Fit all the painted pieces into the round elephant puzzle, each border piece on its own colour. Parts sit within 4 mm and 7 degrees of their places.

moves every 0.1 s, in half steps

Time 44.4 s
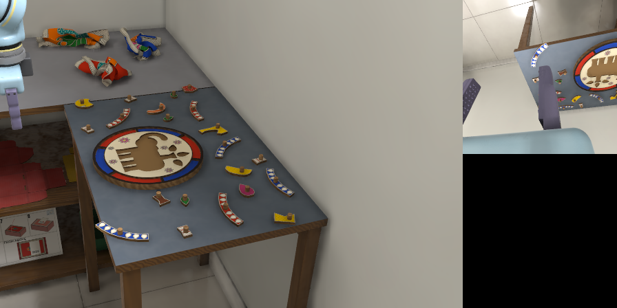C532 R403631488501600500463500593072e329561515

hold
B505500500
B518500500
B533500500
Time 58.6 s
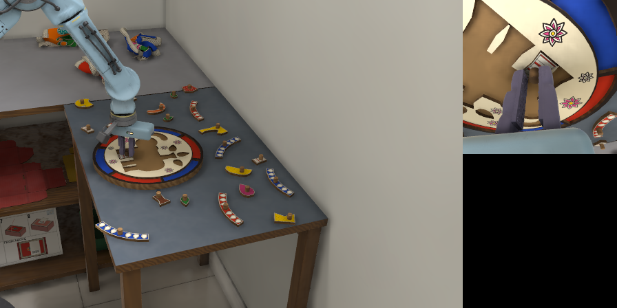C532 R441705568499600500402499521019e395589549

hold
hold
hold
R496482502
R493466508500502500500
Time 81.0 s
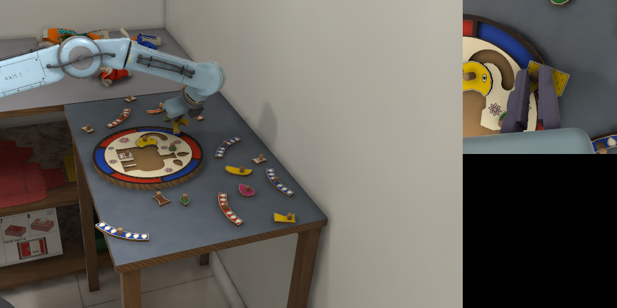C532 R472695606458582540570500572011e416636566

R466500477500460500500
R469500475498462501500
R469498475500462500500
R471498474500462500500
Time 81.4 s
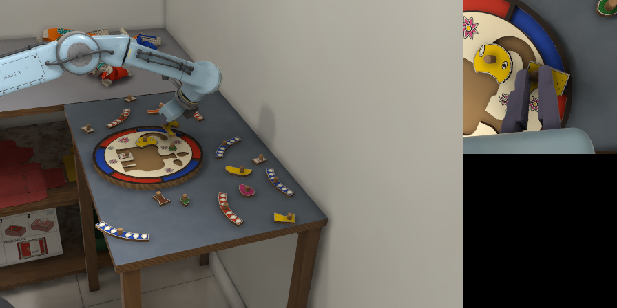C532 R465695600449582526546500589011e415633567

R473500473500462500500
R472502471498460501500
R474500471498462501500
R475498472500462500500
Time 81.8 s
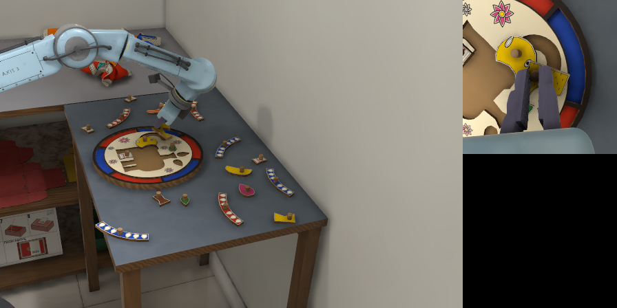C532 R459695594443582510519501598011e414630568

R477500471500462500500
R479500472500462500500
R479500472500462500500
R481500471499462498500
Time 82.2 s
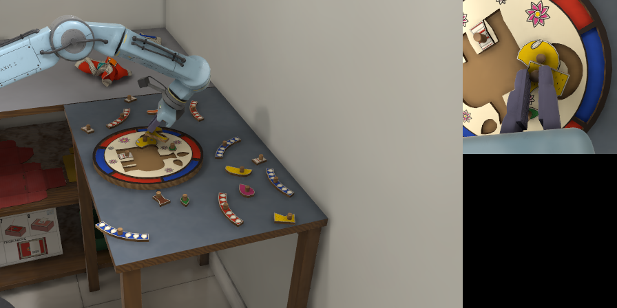C532 R455695588443582494490500600011e411625569

R481498471499460498500
R481500471500460500500
R484500472500462500500
R486500473500464500500e480476514
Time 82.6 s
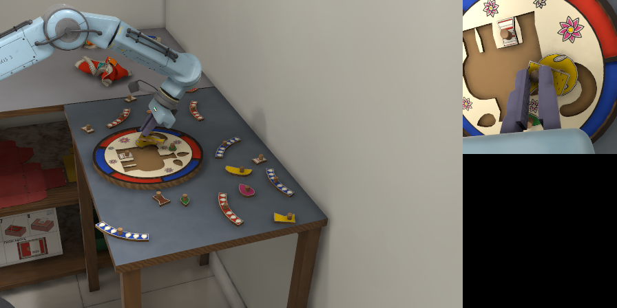C532 R451695582447582478462501592011e408619570

R486500473500462500500e480474514
R487500475499462498500
R489498474499462498500
R488500477500464500500
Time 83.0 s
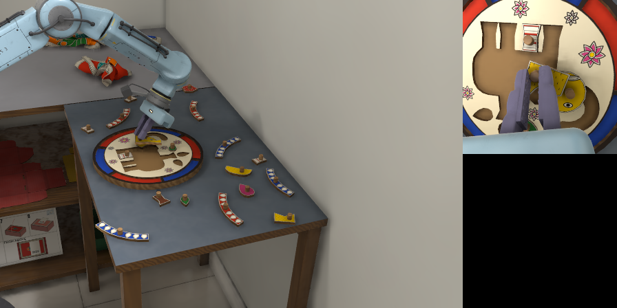C532 R448695576456582463437501578011e404613572

R492504479500468500500
R494510483500472500500
R495520491500482500500
R497528495500490500500
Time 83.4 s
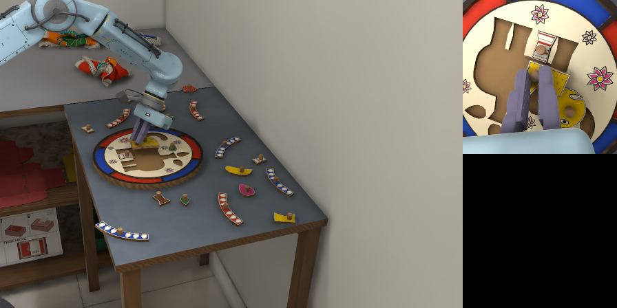C532 R447698572464582455423501564011e401610573

R498520496
R499508498
R500502500
hold
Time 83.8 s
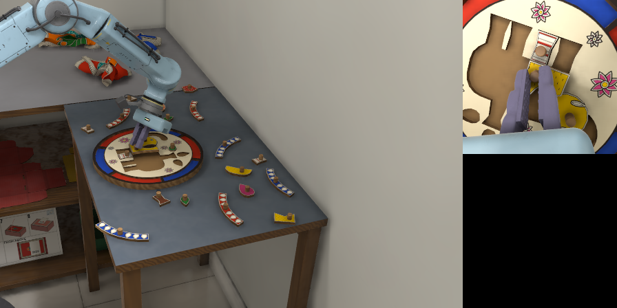C532 R446700572465582455422501562011e402611573

hold
hold
R500504500
R500508500
R500512500
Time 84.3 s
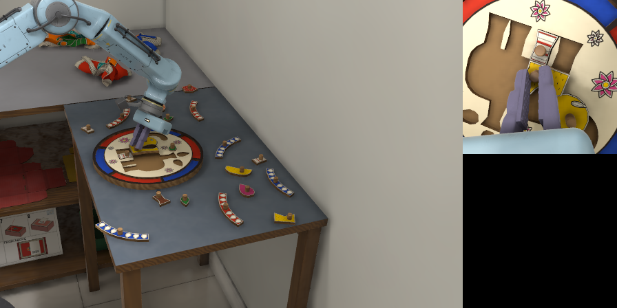C532 R446701572465582455422501562011e402612574

R500512500
R500510500
R500506500
hold
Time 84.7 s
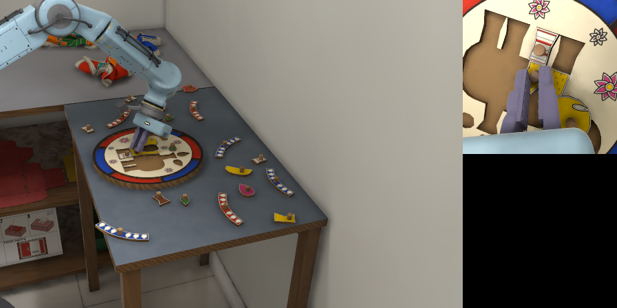C532 R446703572465582455422501562011e403613574

hold
R500500500500500500510
R500500500500500500507
hold
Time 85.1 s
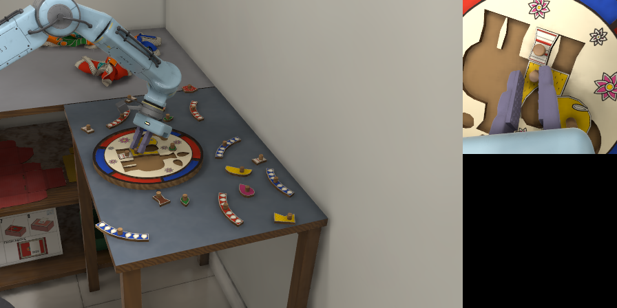C532 R446703572465582455422501562018e403613574

hold
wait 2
R499482503
R500466513501500497500
R505470549509500491500
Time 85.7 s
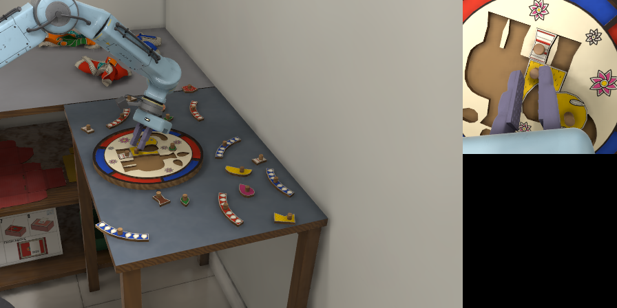C532 R446700573466583455422501562018e402611574

R510484587516502487500
R514494607520504486500
R515498614521504485500
R516500615522504482500
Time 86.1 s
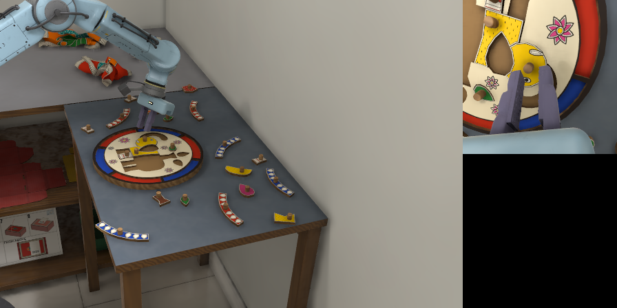C532 R449697595474591468423501564018e399612578

R516500615522504482500
R516502615522504482500
R516502615522504482500
R515502614521504480500
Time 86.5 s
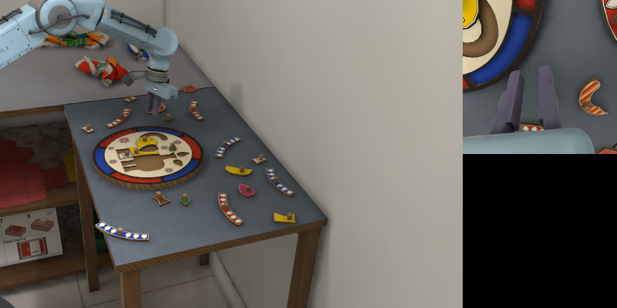C532 R452697619486598483425500566018e398617585

R516502611520504481500
R513508597517504485500
R512516581516502487500
R509524558512502489500
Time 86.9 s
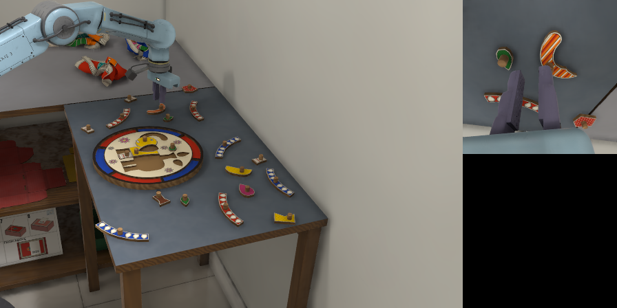C532 R455699641497600496427500568018e396626592

R506528535507502492500
R503520514
R502510504
hold
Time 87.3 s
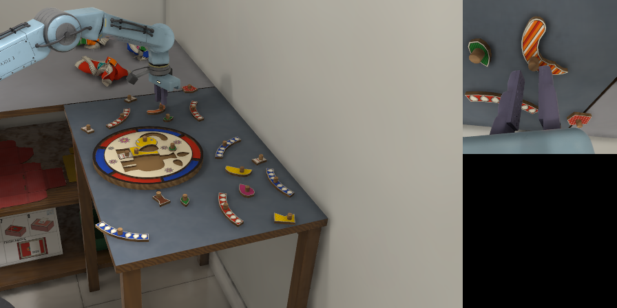C532 R456703645501600499427501569018e396630594

hold
hold
R500514500
R499528498501500502500
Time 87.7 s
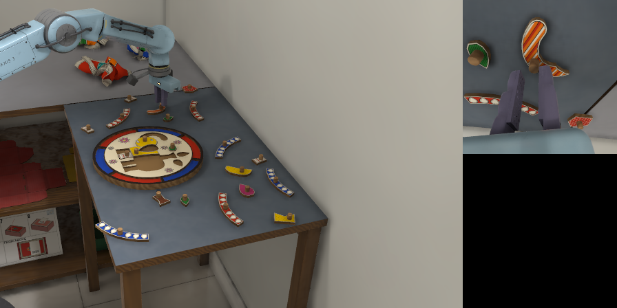C532 R456705645501600500427501569018e397631594

R499528498
R500514500
hold
hold
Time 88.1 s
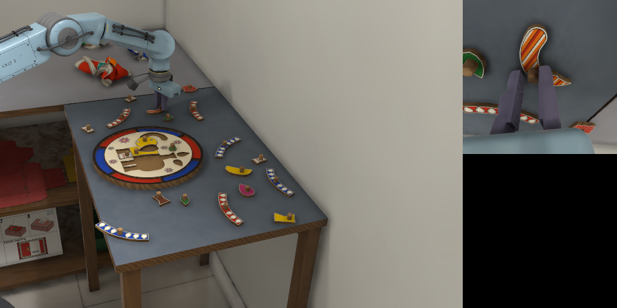C532 R456708645500600500427500569018e397633594

R500500500500500500482
hold
hold
hold
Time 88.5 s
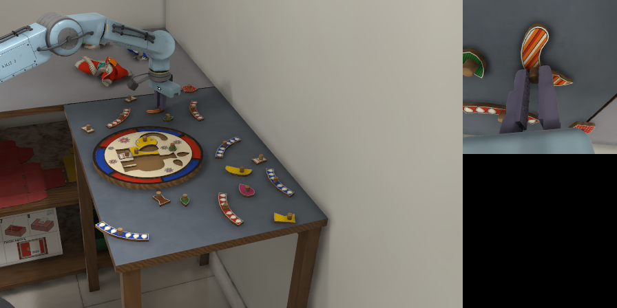C532 R456708645500600500427500569011e397633594

hold
hold
R500476500
R499452498500496500500
R500444487500484500500
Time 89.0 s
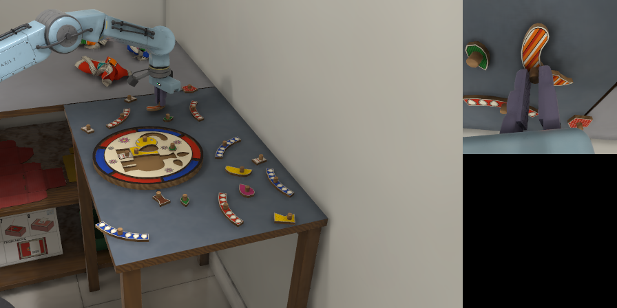C532 R456703645500600500426500568011e397630594

R499454476500472500500
R501472470500466500500
R500488469500464500500
R502498468500462500500
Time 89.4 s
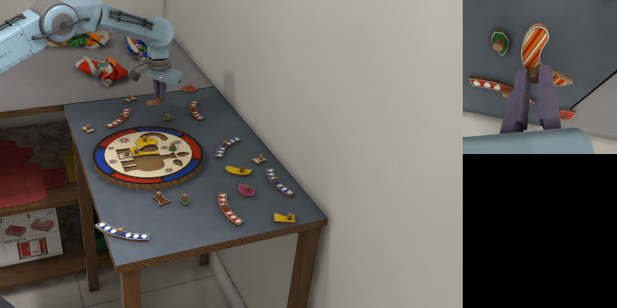C532 R456696639500600500413500549011e397621589

R500498469500462500500
R499500467500462500500
R500500469500462500500
R500500469500462500500
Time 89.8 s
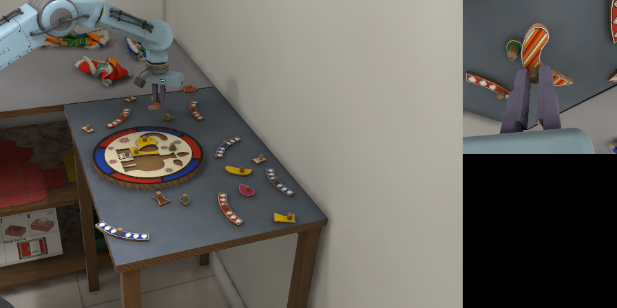C532 R456696632500600500402500521011e398616583

R500498469500464500500
R502500468500464500500
R502500468500462500500
R500500469501462502500
